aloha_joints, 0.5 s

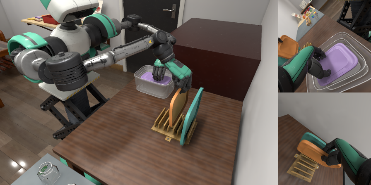R joints 109 15 -90 84 63 -80 71, 592 45 1019, 3 0 -100, 100 0 3, 0, tips 14 40 124, 23 54 125, 6 53 124, -10 43 56, -22 42 51. L joints 61 87 -58 113 121 -72 -74, 387 297 896, 1 1 -100, 3 100 1, 49, tips 15 -15 124, 21 -79 125, 4 -79 125, -12 -80 122, -28 -82 110. Torso joints 217. Base. Camera 740 -557 1427, -40 71 -58, 87 49 0
[1.064, 1.526, -1.013, 1.970, 2.114, -1.251, -1.296, 0.51, 0.015, -0.015, 0.124, 0.021, -0.079, 0.125, 0.004, -0.079, 0.125, -0.012, -0.080, 0.122, -0.028, -0.082, 0.110, 1.905, 0.259, -1.569, 1.467, 1.099, -1.399, 1.247, 0.00, 0.014, 0.040, 0.124, 0.023, 0.054, 0.125, 0.006, 0.053, 0.124, -0.010, 0.043, 0.056, -0.022, 0.042, 0.051, 0.217, 0.000, 0.000, 0.000]

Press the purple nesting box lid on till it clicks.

[1.074, 1.513, -1.002, 1.977, 2.111, -1.270, -1.283, 0.52, 0.015, -0.014, 0.124, 0.022, -0.079, 0.125, 0.005, -0.079, 0.125, -0.012, -0.080, 0.122, -0.028, -0.082, 0.109, 1.905, 0.260, -1.568, 1.468, 1.100, -1.400, 1.247, 0.00, 0.014, 0.060, 0.116, 0.022, 0.048, 0.123, 0.005, 0.045, 0.120, -0.010, 0.043, 0.056, -0.021, 0.041, 0.052, 0.217, 0.000, 0.000, 0.000]
